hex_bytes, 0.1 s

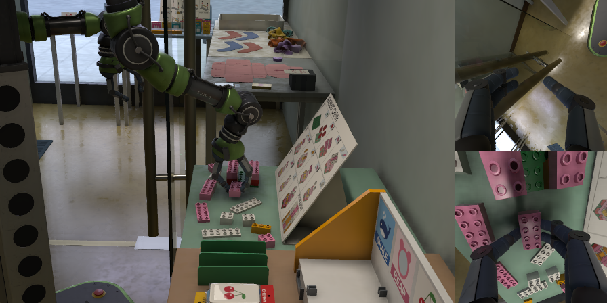R 35 647 1344, 20 98 -3, 97 -21 -13, 25, tips 0 -22 144, 12 20 146, -12 20 146. L -306 470 1678, 49 85 21, -78 53 -34, 41, tips 0 29 145, 12 -28 147, -12 -28 147. Base. Camera 1436, 1 37 93, 100 -2 0

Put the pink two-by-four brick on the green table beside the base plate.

7FB7FD824800800800EAB800800800800800800800800800800800800800800800AD1800800800800800800800800800800800800
